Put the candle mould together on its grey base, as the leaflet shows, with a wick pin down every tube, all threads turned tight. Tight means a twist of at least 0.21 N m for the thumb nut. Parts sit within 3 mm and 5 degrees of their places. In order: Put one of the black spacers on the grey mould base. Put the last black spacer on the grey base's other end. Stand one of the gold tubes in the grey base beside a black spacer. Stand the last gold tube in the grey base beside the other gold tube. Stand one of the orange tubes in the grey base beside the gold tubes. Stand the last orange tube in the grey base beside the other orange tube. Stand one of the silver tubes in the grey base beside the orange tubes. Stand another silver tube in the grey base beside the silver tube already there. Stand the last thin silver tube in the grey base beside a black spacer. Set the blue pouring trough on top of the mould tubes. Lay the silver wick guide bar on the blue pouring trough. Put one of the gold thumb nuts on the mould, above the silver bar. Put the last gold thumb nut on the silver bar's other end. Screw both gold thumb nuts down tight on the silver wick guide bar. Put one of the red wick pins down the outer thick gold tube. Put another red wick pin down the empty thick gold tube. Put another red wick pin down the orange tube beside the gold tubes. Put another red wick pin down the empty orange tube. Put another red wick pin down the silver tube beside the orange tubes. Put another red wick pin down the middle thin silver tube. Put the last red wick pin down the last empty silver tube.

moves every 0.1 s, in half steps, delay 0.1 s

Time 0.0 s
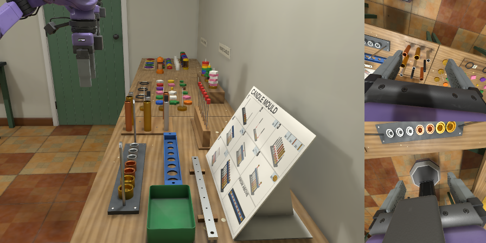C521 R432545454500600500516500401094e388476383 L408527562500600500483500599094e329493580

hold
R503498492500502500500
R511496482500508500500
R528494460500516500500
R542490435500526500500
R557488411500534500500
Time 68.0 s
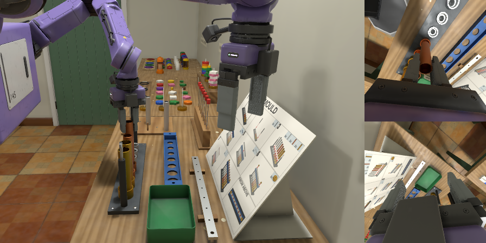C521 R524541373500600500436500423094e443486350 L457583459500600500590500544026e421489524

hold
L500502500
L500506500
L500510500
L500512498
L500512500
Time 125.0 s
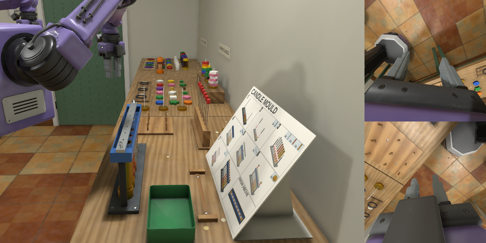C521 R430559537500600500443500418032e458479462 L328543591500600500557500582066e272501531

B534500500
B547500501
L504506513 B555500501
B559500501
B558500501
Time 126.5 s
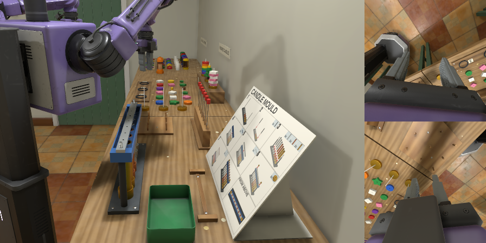C521 R460559572500600500437501422032e482479495 L363543634501600500563500577066e302501579

R502500498 L504500499 B501500430
B500500432
B499500439
B500500449
B500500462
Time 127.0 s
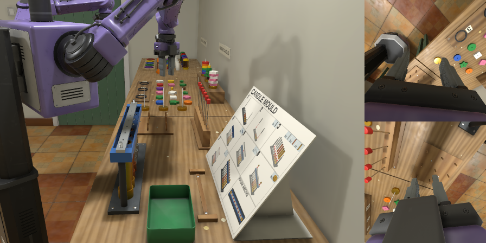C521 R483559550500600500420500440032e485479470 L404543634500600500580500560066e331501596

L497500504 B500500479
R497500504
L492500501
hold
L498500500
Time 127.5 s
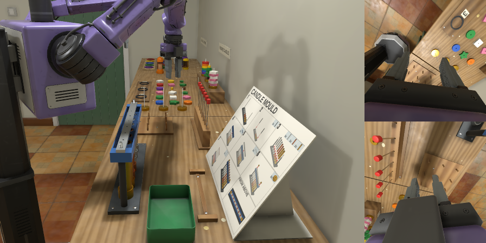C521 R488559542500600500416500446032e484479462 L416543632500600500585500553066e340501599

hold
hold
hold
hold
R511500496
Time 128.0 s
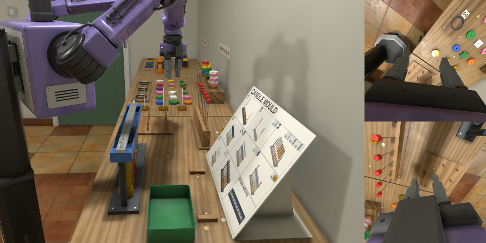C521 R488559543500600500416500446032e484479462 L415543632500600500584500553066e340501599

R531502487500500500504
R561504477
R588504465500498500504
R607506459
R618506454500498500504
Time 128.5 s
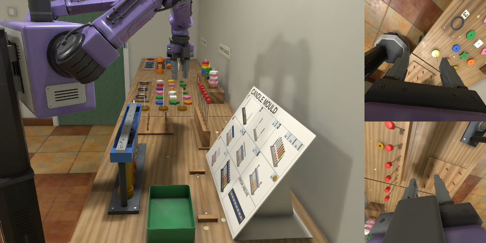C521 R497560539500600500416500446039e487481459 L415543632500600500584500553066e339501599

R622510453
R623512451500500500503
R618526452e525530488
R616540456500498500500
R603564460
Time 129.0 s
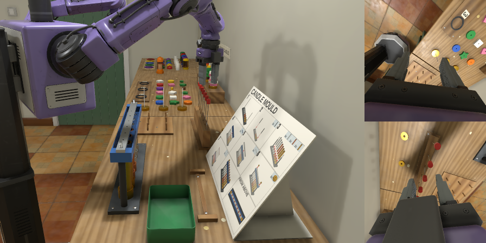C521 R525562528499600501416500445046e494487453 L415543632500600500584500553066e339501599

R592584466500498498504
R572604473
R557614480
R539624485
R528628491
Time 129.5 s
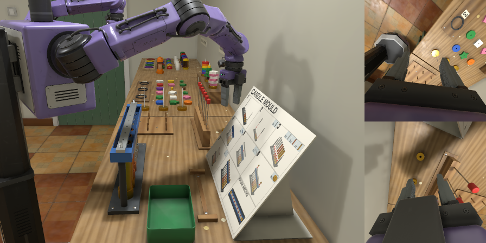C521 R545582520499600500417500444050e500501454 L415543632500600500584500553066e339501599

R515624495
R508614499
R502586500
R500558502
R497528504
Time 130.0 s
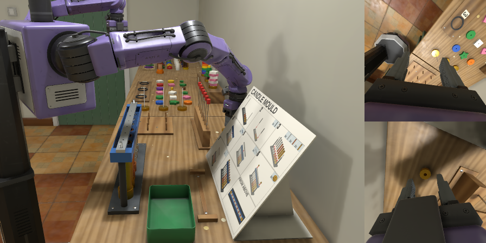C521 R550609518500600500417500444050e503517459 L415543632500600500584500553066e339501599

hold
hold
hold
hold
R500514500
R500528500500500500490
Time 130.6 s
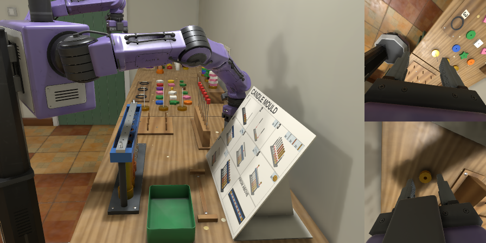C521 R549613519500600501417500444050e503520459 L415543632500600500584500553066e340501599

R500536500
R500536500e495518515
R500524500e497512514
hold
hold
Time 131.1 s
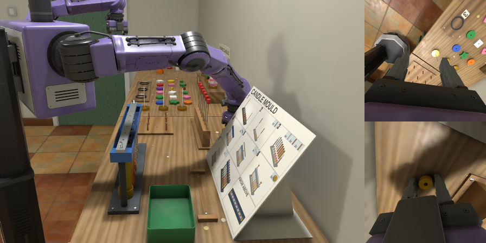C521 R549620519500600500417500444040e503524462 L415543632500600500585500553066e340501599

hold
R500500500500500500478
hold
hold
hold
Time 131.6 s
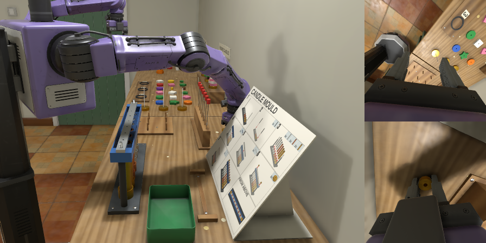C521 R549620519500600500417500444028e503524462 L415543632500600500585500553066e340501599

R500492500
R500480500
R500454500
R498426500
R494398499
R488382498
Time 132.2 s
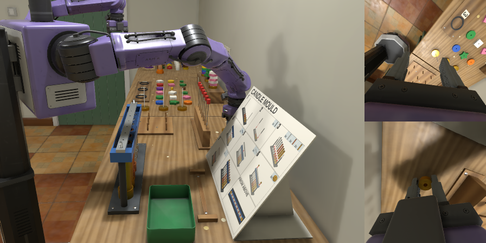C521 R549610519500600501417501444028e503519460 L415543632500600500584500553066e340501599

R480376498
R472376499
R459380501
R445384500
R429394499e471422468
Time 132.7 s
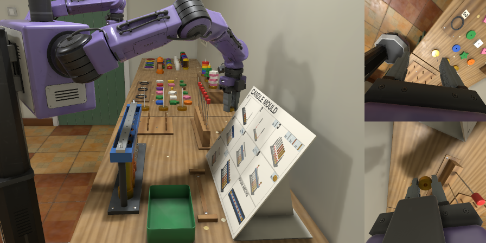C521 R543582519500600501417501444028e501501452 L415543632500600500584500553066e340501599

R413406498
R399418498
R392428499
R392438501
R394450499498500502500
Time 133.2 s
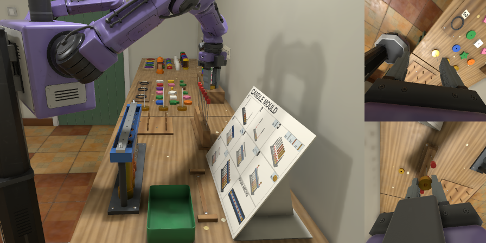C521 R522562519501600501417501444028e494485444 L415543632500600500585500553066e340501599

R413470500
R439494499
R467508500
hold
hold
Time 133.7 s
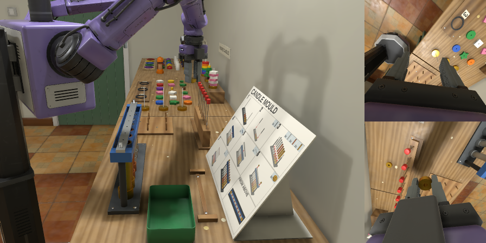C521 R506558519500600500417500444028e490479440 L415543632500600500584500553066e340501599

hold
hold
hold
R500500500 B500500495
B500500486
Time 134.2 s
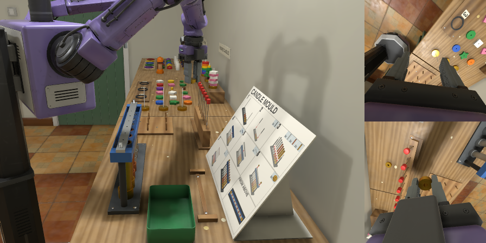C521 R506558519500600500417500444028e490479441 L415543632500600500585500553066e340501599

B500500475
B500500465
R503500496 L505498497 B499500456
R501500496 B499500447
B499500440
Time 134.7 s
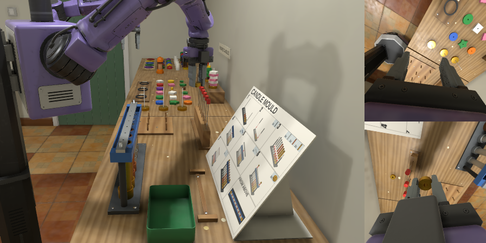C521 R511559504500600500411500455028e486479430 L434543627500600500590500543066e352501603

B500500433
R500500498 L502500498 B500500428
B499500424
B499500422
R498498498 B499500420
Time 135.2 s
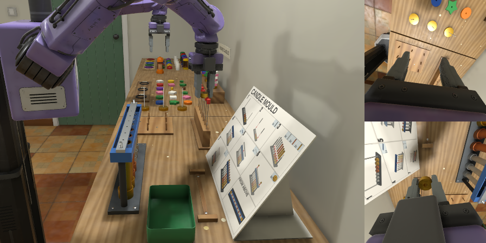C521 R514559469500600500402500480028e471479404 L473543608500600500598500518066e386501606

B499500419
B499500419
B499500422
B500500426
B500500431
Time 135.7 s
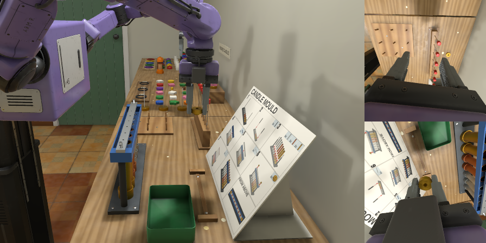C521 R506559429500600500400500509028e446479381 L508543575500600500599500488066e425501598

B499500437
B499500444
B500500452
L497500504 B500500461
R502500502 B499500470
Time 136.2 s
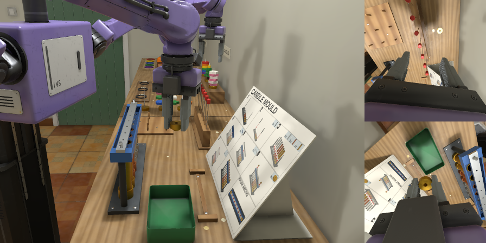C521 R493558404500600500405500530028e423479369 L526543545500600500594500467066e452501585

B499500480
R499498504 L497498504 B500500491
R499498504 L497498504
hold
hold
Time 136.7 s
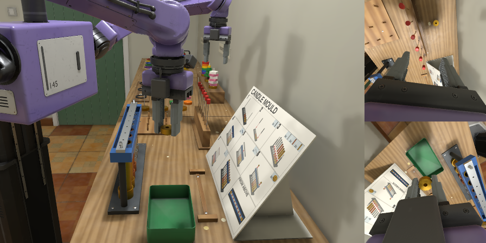C521 R490558399500600500406500535028e416479366 L529543538500600500593500462066e458501581

L500500500
hold
hold
hold
R489500506500490500500 L502496509
R475500512500476500500 L505492519
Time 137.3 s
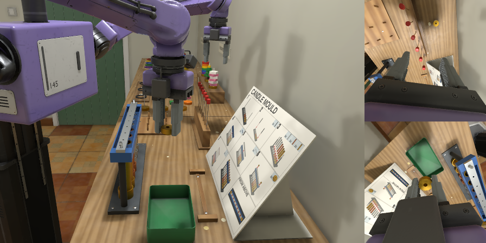C521 R490558399500600500406500535028e416479366 L529543539500600500593500462066e458501581

R449498525500452500500 L510484536
R424498535500432500500 L513480553
R404500546500414500500 L515486562
R397504550500406500500 L513500561
R402518549500408502500 L511514543
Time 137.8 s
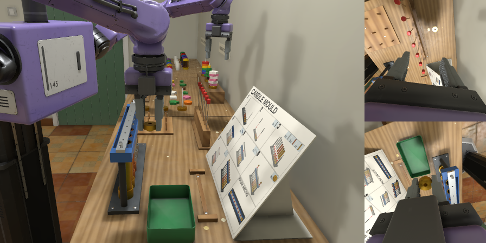C521 R477559405501600500400501495028e409478362 L532540548500600500593500462066e457501582

R415532541500420502500e476504485 L506520521
R444538526502448502500e493504493 L503516505
R472534511502474502500e503506496
R491522502
hold
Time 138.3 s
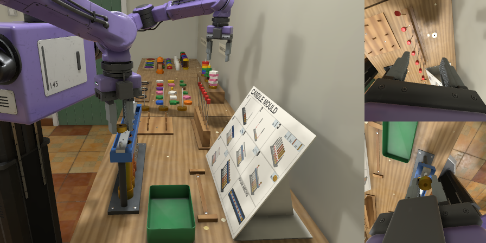C521 R461565413500600500417500445028e405479359 L533543553500600500593500462066e456503583

hold
hold
hold
R500502500
R500504500
R500508500
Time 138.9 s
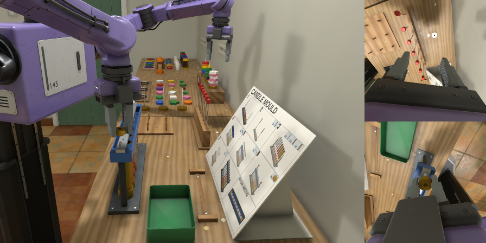C521 R461566413500600500417500444028e405480359 L533543553500600500593500462066e456504583

R500510502
R500512502
R500514502
R500514500
R500512500
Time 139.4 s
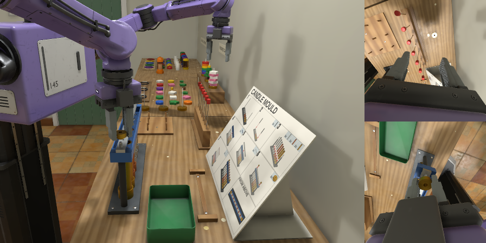C521 R461569414500600500417500444028e407480359 L533543553500600500593500462066e456504583

R500512500
R500512500
R500512500
R500512500
R500514500
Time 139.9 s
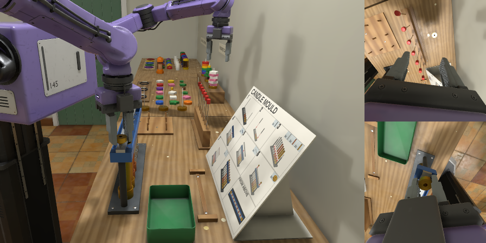C521 R461571414500600500417500444028e408481359 L533543553500600500593500462066e456504583

R500508500
R500504500
hold
hold
L504512499500498500500
L506528499500494500497
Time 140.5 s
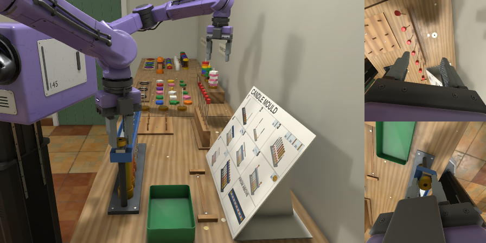C521 R461573414500600500417500444028e409481359 L533543553500600500593500462066e456504583

L513556496500488500500
L517580495500482500500
L522602492500476500497
L524614492500474498494e519530495
L526620491500472498500e524530490
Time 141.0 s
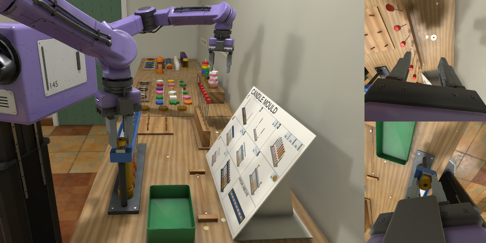C521 R461573414500600500417500444028e409481359 L536557552499600500596501473060e458506583

L526622493500472498497e527530487
L526620491500474500500
L526620493498474500497
L524622492498476498500
L521622494500478498500
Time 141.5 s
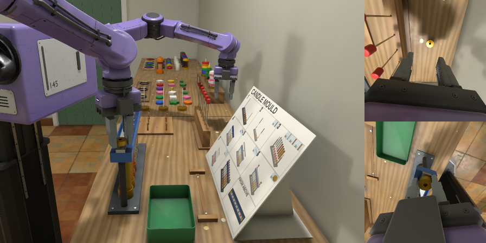C521 R461573414500600500417500444028e409481359 L542585550499600500600501494051e465513579

L517614495500482498500
L513602496500488498500
L507578497e517532483
L502550498e507526493
L502524500498498498500e502512498
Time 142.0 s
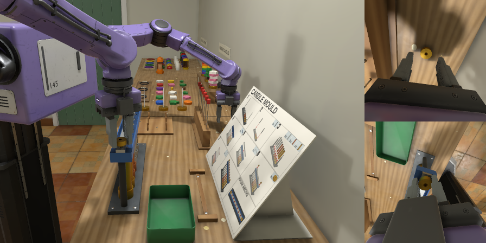C521 R461573414500600500417500444028e409481359 L545610549499600500600501506051e473520572

Le500502500
hold
L500500498500500500500
hold
L500502500
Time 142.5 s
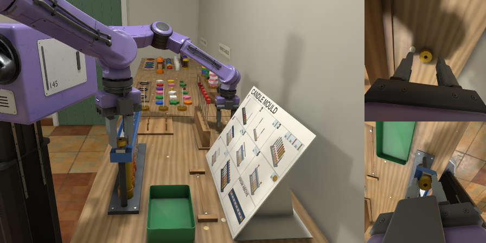C521 R461573414500600500417500444028e409481359 L545613549500600500600500507051e473521571

L502514500
L502526498500500500489
L502536498
L502536500
L502526500
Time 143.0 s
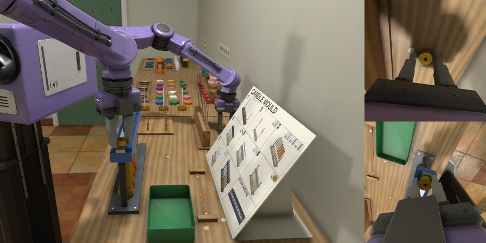C521 R461573414500600500417500444028e409481359 L545617548500600500600500507040e474523570

hold
L500502500
hold
L500500500500500500478
L500500500
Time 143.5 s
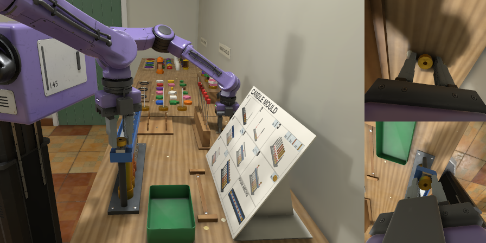C521 R461573414500600500417500444028e409481359 L545620549500600500600500507040e475524569

hold
hold
L500494500
L500482500
L500460500
L500432498e484474519
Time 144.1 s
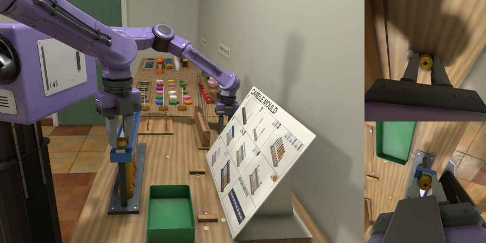C521 R461573414500600500417500444028e409481359 L545619549500600500600500507029e475524569

L497408495e479468525
L494390491e473462528
L487384483
L480382474
L472388464
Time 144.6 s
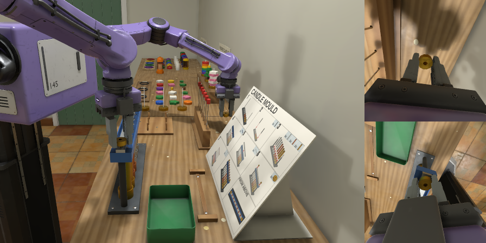C521 R461573414500600500417500444028e409481359 L544598547501600500600499507029e469516575

L464394455
L455402445
L447410435e482472509
L440422426
L435436419
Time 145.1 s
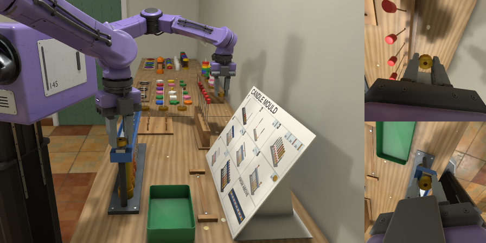C521 R461573414500600500417500444028e409481359 L535574536501600500600499507029e463507579

L432446414
L429454412
L427458409
L425462407e504466478
L427470409
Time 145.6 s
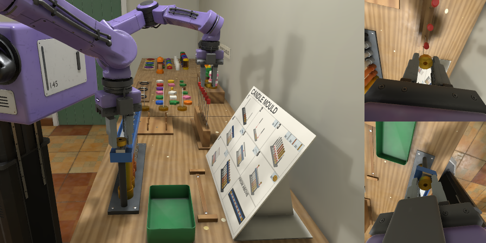C521 R461573414500600500417500444028e409481359 L519561517501600500600499507029e461499577

L432482416
L445494431
L464508455
L480512476
L492510490
